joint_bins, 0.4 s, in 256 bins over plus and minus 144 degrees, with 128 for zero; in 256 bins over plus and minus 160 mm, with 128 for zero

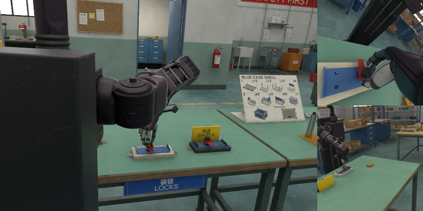R joints 101 28 -139 68 149 -81 -139, 469 -189 60, 0 0 -100, -90 44 0, 32, tips 13 17 104, 20 61 105, 5 62 105, -8 34 55, -18 33 50. Torso joints 657. Base. Camera -447 -228 504, 95 1 -30, 3 -100 5

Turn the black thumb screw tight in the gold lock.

128 128 128 128 128 128 129 68 128 133 128 128 125 128 128 124 128 128 128 128 128 128 128 128 128 128 128
